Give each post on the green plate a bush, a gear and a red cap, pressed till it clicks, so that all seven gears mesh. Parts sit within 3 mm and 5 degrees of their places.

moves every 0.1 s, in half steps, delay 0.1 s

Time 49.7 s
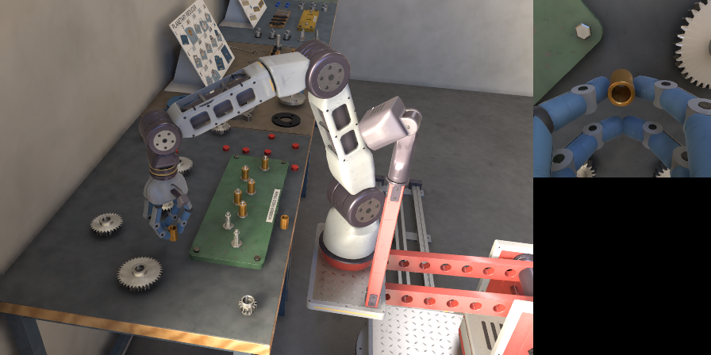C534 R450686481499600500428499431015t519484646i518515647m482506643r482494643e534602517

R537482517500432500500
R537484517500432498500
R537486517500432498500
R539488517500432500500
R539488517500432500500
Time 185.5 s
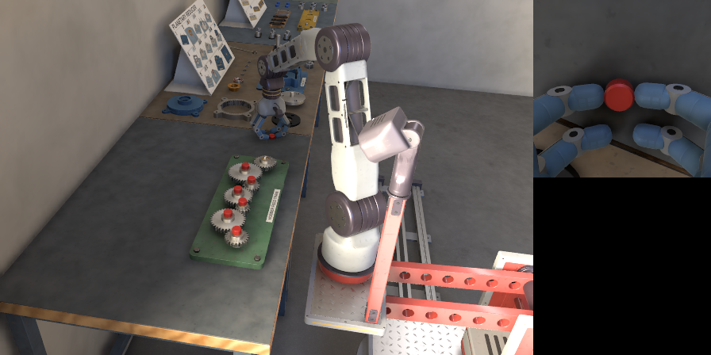C534 R511704626500600500406500466020t519480631i518516631m482515631r482484631e551600551

Rm500495500r500505500
Rm500495500r500505500
Rm500495500r500505500
Ri500500501m500495500r500505500
Rt500503500m500499500r500501500
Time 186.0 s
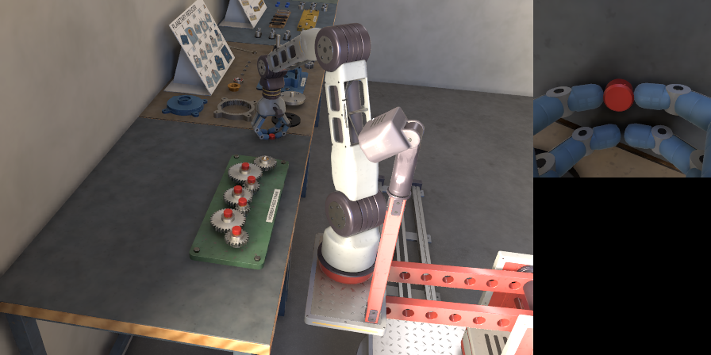C534 R511704626500600500406500466021t518479631i518517630m482508631r482491631e551600551

R500496500t500507498i500494498m500495497r500505497
R499480496t500511496i500488494m500489493r500510493
R498458486t500512494i500484491m500486490r500514490
R495444464t500510495m500487492r500513492
R491442441t500510495i500484492r500514492
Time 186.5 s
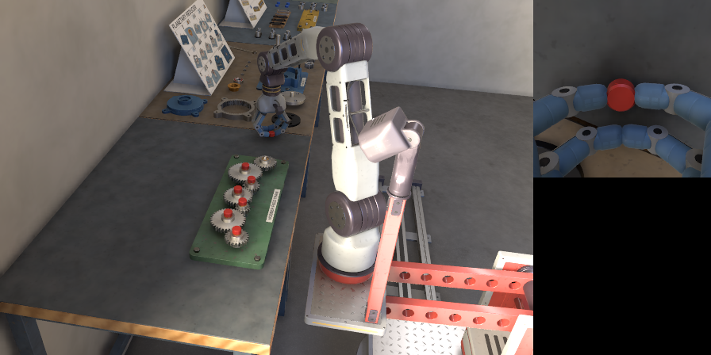C534 R511700624500600500406500466016t519484630i518516630m482505630r482494630e552600548

R488450421
R487462411
R486472407
R486480405
R486486403
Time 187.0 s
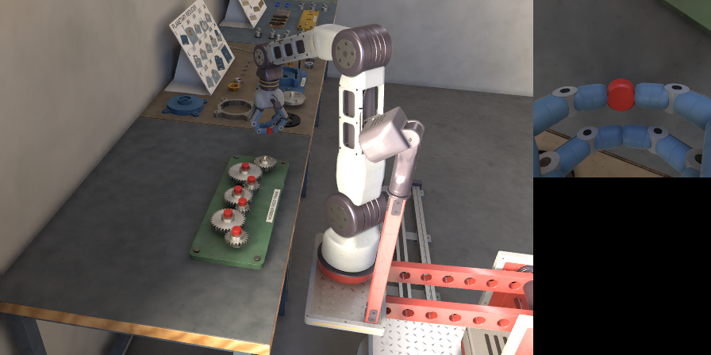C534 R508688603500600500406500466016t519484630i518516630m482506630r482494630e560595530

R486492405
R487496413
R489500425
R492502445
R495502462
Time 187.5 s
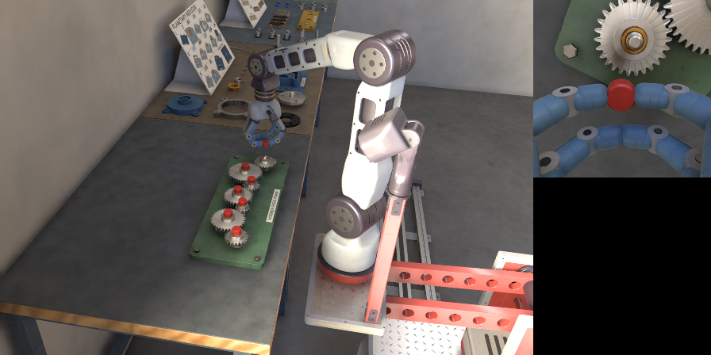C534 R505686579500600501406500466016t519484630i518516630m482506630r482494630e570594517

R497502480
hold
hold
hold
R503508493
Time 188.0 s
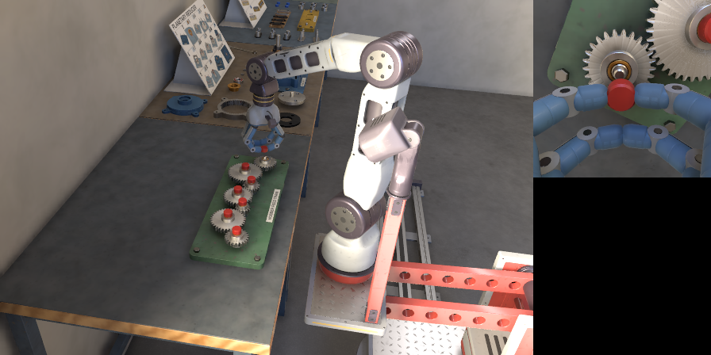C534 R504686574500600500406500466016t519484630i518516630m482506630r482494630e572595515

R508514487
R506516489
R501514496
R500512500
R500510500
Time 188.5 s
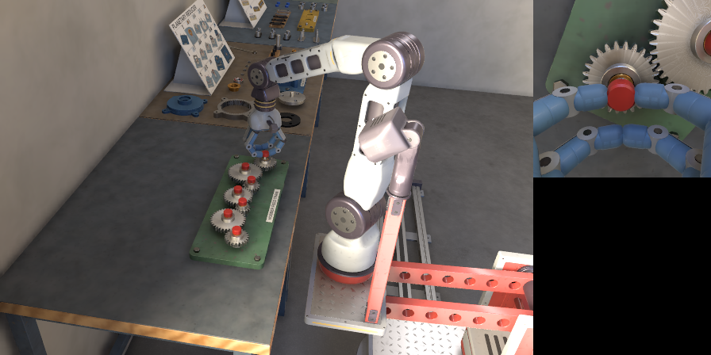C534 R505689572500600500406500466016t519484630i518516630m482506630r482494630e573595515

R500508500
R500506500
hold
hold
R500500500500498500500t500508496i500488494m500489494r500510494
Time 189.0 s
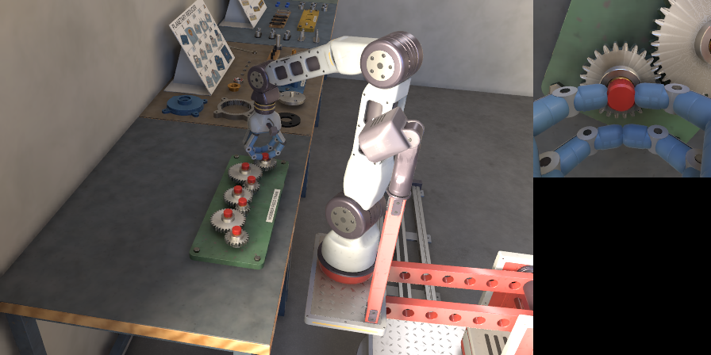C534 R505691572500600500406500466016t519484630i518516630m482506630r482494630e573595515

Rt500503499i500495498m500496498r500504498
Rt500499500i500500501m500501500r500500501
Ri500501500r500499500
Rt500499500
Ri500501499m500501499r500499499
R500500500t500497499i500503499m500503499r500497499
R500496500t500493501i500507500m500508500r500492500
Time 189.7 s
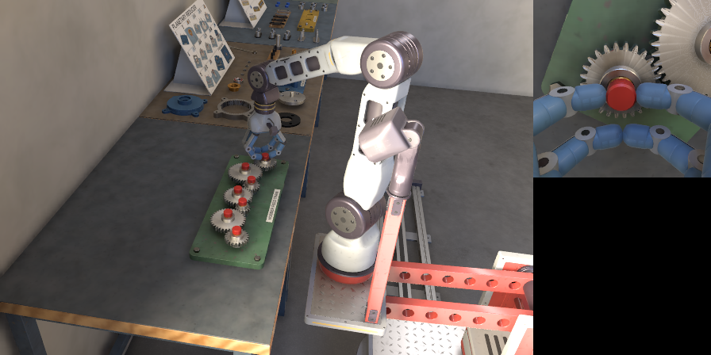C534 R505691572500600500406500465020t519482631i518518631m482508630r482493630e573595515

R500480500t500492500i500508500m500513501r500486501
R500468500t500497500i500505500m500512501r500488501
R500476500t500501499i500501500r500492500
R500492500t500503500i500498500
Ri500497500
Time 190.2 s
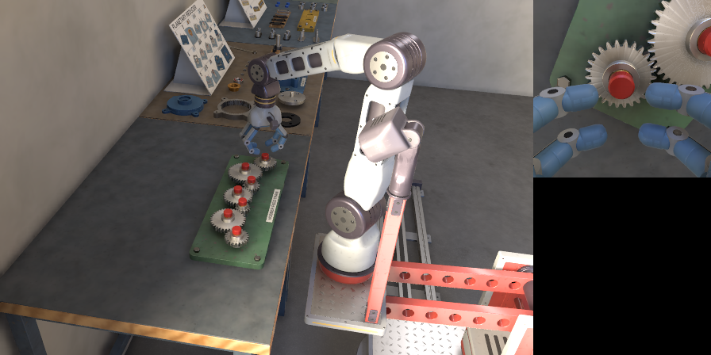C534 R505686572500600500406500465033t519476630i518525631m482521631r482479631e574595514

hold
R500500500t500503500m500498500r500502500
R498496500500490500500t500505500i500496500m500495500r500505500
R496494499500478500500i500495500m500495500
R496498499500474500500t500504500i500495500m500495500r500505500
R496502499500474500500i500495500m500494500r500505500
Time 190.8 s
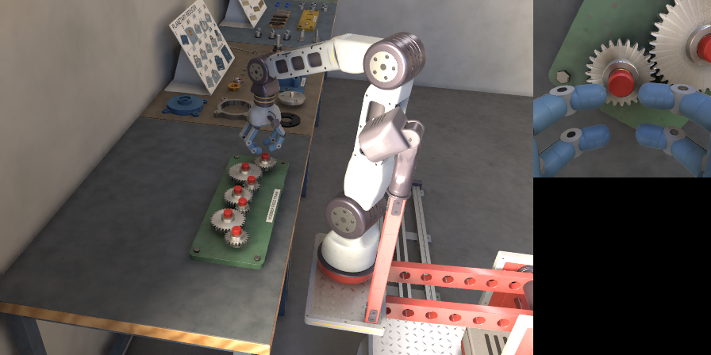C534 R505686572500600500410500456021t519482631i518519631m482518631r482482630e574595514

R496506499500476500500t500503500i500495500m500495500r500505500
R498508498500480500500t500503500i500495500m500494500r500505500
R500506498500488500500t500504500i500495500m500494500r500505500
Rt500504500i500495500m500494500r500505500
Rt500504500i500495500m500494500r500505500
